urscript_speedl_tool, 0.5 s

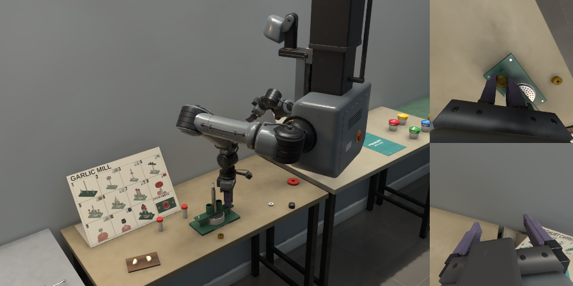R 160 779 1989, -34 58 74, 52 -54 66, 94. L 18 1030 1579, 0 100 0, -24 0 -97, 24. Base. Camera 1919, -2 43 90, 100 4 0

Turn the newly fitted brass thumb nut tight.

speedl(in_tool([0.000, 0.000, 0.000, 0.00, 0.00, 0.00]), a=5) # right
rq_move(0) # right
speedl(in_tool([0.006, 0.001, 0.002, 0.01, 0.01, -0.52]), a=5) # left
rq_move(150) # left
set_base([0.000, 0.000, 0.000])
